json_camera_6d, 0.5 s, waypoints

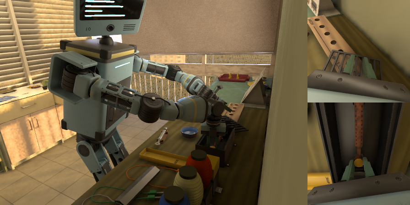R 291 216 996, 7 94 33, 95 3 -30, 26. L 469 43 1269, 80 50 34, 20 30 -93, 26. Base. Camera 609, -6 -95 -32
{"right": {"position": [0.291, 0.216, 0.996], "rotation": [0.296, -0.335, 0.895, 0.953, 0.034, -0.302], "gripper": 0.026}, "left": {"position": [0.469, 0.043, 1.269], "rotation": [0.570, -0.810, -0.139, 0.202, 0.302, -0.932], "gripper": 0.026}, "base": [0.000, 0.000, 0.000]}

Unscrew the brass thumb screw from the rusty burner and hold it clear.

{"right": {"position": [0.290, 0.216, 0.993], "rotation": [-0.716, -0.186, 0.673, 0.695, -0.277, 0.663], "gripper": 0.000}, "left": {"position": [0.469, 0.043, 1.268], "rotation": [0.570, -0.810, -0.139, 0.202, 0.302, -0.932], "gripper": 0.025}, "base": [0.000, 0.000, 0.000]}
